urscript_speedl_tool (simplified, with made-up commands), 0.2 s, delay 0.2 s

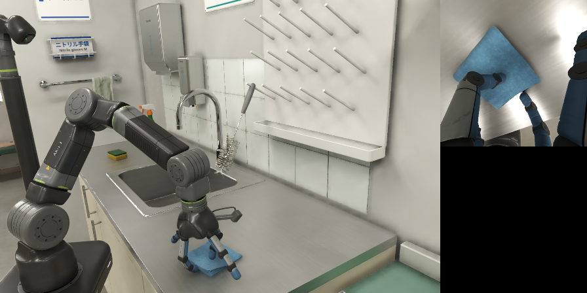R -71 502 738, 5 100 5, -71 7 -70, 40, tips 0 -29 146, 115 0 129, 0 28 146, -115 0 129. Camera 518, -2 28 96, 100 6 0

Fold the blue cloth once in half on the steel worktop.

speedl(in_tool([0.000, 0.000, 0.000, -0.07, -0.01, 0.00]), a=5)
rq_move(181)
set_thumb([0.000, 0.000, 0.000])
set_index([0.000, 0.000, 0.000])
set_middle([-0.002, -0.005, -0.003])
set_ring([0.000, 0.000, 0.000])
